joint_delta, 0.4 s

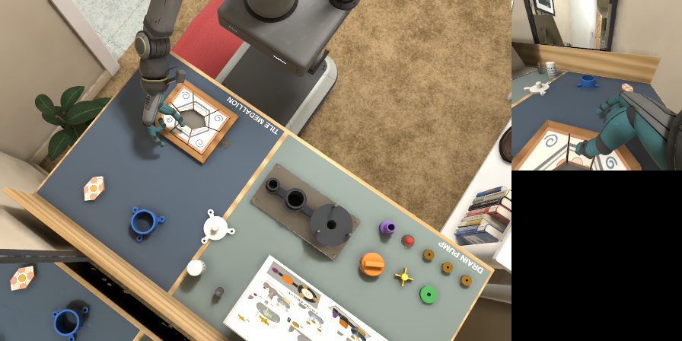R joints 29 24 15 119 92 31 -76, 520 20 49, 9 64 -77, 99 -15 0, 38, tips 12 5 105, 12 74 105, 6 37 58. Torso joints 513. Base. Camera 644 366 1075, -16 -12 -98, -58 82 0

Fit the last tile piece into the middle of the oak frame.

R447609471294427413683501t500499500i500500500m500500504 B500500500
